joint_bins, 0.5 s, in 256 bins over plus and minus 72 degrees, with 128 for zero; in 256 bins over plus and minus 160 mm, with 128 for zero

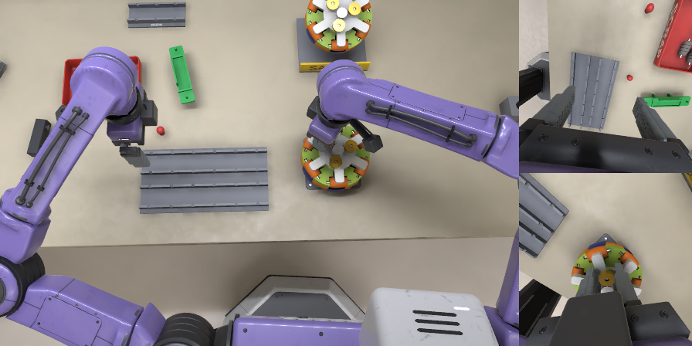R joints 117 13 73 87 -33 -98 40, 480 14 98, 0 0 -100, 85 -53 0, 32. L joints 114 74 90 107 -19 -144 6, 437 362 177, 0 0 -100, 100 8 0, 94. Torso joints 581. Base. Camera 142 132 963, 29 1 -96, 5 -100 0

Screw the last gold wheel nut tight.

120 129 137 129 124 119 93 56 128 128 128 128 128 128 128 255 128 128 128 128
